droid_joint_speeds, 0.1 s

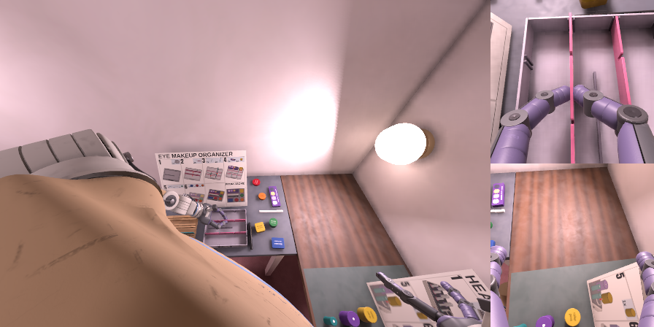R joints 5 55 -25 129 -37 -35 157, 388 -220 300, 63 44 -64, 57 -82 0, 126, tips 0 -74 146, 0 74 147. L joints -9 52 -51 76 -2 13 118, 241 340 32, 48 -47 -74, -71 -71 -1, 0, tips 0 7 145, 0 -7 146. Torso joints 705. Base. Head 42 48. Camera 71 53 793, 49 45 -74, 67 -74 0

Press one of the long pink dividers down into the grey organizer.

[0.00, 0.00, 0.00, 0.00, 0.00, 0.00, 0.00, 0.00, 0.000, 0.000, 0.000, 0.000, 0.000, 0.000, 0.06, -0.01, -0.02, 0.01, -0.08, -0.15, 0.00, 1.00, 0.000, 0.000, 0.000, 0.000, 0.000, 0.000, 0.000, 0.000, 0.000, 0.00, 0.00, 0.00]
